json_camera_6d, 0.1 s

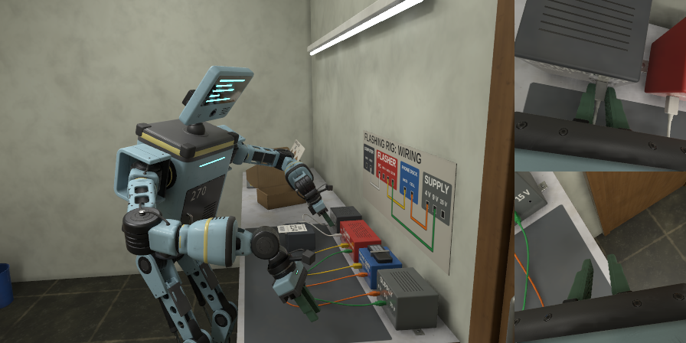R 137 343 890, 57 82 2, -31 24 -92, 23. L 322 225 1606, 56 80 20, 2 23 -97, 16. Base. Camera 647, -6 -97 -23
{"right": {"position": [0.137, 0.343, 0.890], "rotation": [0.763, -0.515, -0.391, -0.311, 0.238, -0.920], "gripper": 0.023}, "left": {"position": [0.322, 0.225, 1.606], "rotation": [0.827, -0.551, -0.107, 0.024, 0.225, -0.974], "gripper": 0.016}, "base": [0.000, 0.000, 0.000]}

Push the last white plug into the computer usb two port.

{"right": {"position": [0.137, 0.343, 0.890], "rotation": [0.763, -0.515, -0.391, -0.311, 0.238, -0.920], "gripper": 0.023}, "left": {"position": [0.322, 0.224, 1.606], "rotation": [0.826, -0.554, -0.107, 0.025, 0.226, -0.974], "gripper": 0.028}, "base": [0.000, 0.000, 0.000]}
